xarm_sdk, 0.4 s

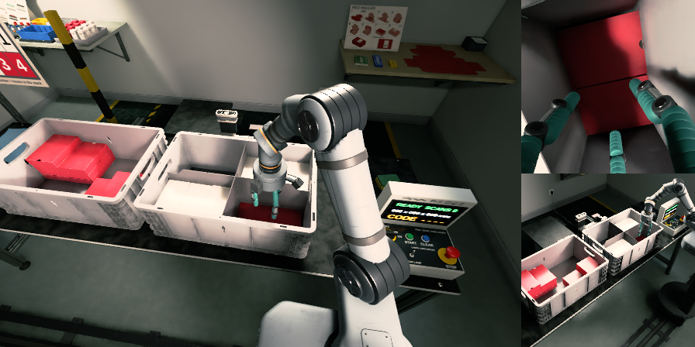R 479 234 179, 0 -1 -100, -86 -50 1, 77. Base. Head 10 49. Camera 17 182 871, 65 12 -75, 17 -98 0
arm.set_servo_cartesian([478.8, 234.4, 179.4, 179.6, -0.6, -59.8])
arm.set_gripper_position(510)
base.move(0.0, 0.0, 0.0)
head.move(10.0, 48.6)

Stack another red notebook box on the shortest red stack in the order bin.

arm.set_servo_cartesian([479.6, 251.7, 110.9, 187.9, 13.2, -59.2])
arm.set_gripper_position(488)
